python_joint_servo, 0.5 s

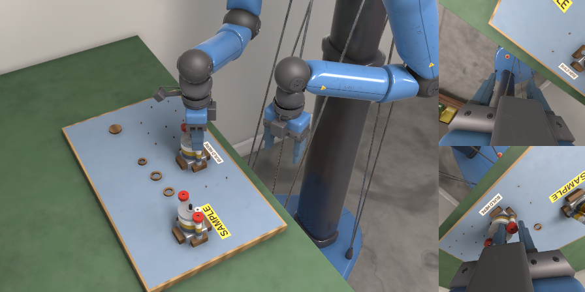R joints -40 5 104 0 -109 -111, 374 27 124, 0 0 -100, 49 87 1, 28. L joints -19 -34 139 0 -105 43, 217 170 138, 0 0 -100, 42 -91 0, 67. Torso joints 832. Base. Camera 779 864 1004, -35 -63 -70, -87 49 0
right.servo_j([-0.690, 0.086, 1.820, 0.001, -1.901, -1.941])
right.gripper.move(0.028)
left.servo_j([-0.324, -0.591, 2.425, 0.001, -1.836, 0.759])
left.gripper.move(0.067)
torso.move(0.832)
base.move(0.000, 0.000, 0.000)

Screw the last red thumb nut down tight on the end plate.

right.servo_j([-0.691, 0.088, 1.815, -0.001, -1.901, -2.882])
right.gripper.move(0.019)
